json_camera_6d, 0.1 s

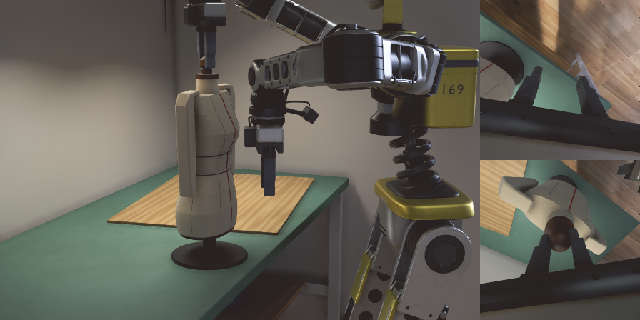R -70 -206 1459, 0 98 21, 40 19 -90, 28. L 53 48 1328, 1 98 21, 5 20 -98, 52. Base. Camera 524, 0 -98 -20
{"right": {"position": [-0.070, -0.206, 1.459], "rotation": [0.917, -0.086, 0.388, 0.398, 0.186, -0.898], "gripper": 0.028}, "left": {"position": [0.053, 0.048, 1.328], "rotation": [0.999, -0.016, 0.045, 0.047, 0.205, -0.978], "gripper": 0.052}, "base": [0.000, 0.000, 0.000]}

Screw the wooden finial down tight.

{"right": {"position": [-0.070, -0.206, 1.459], "rotation": [0.921, -0.085, 0.379, 0.388, 0.187, -0.902], "gripper": 0.000}, "left": {"position": [0.053, 0.049, 1.328], "rotation": [0.999, -0.017, 0.045, 0.048, 0.205, -0.978], "gripper": 0.052}, "base": [0.000, 0.000, 0.000]}
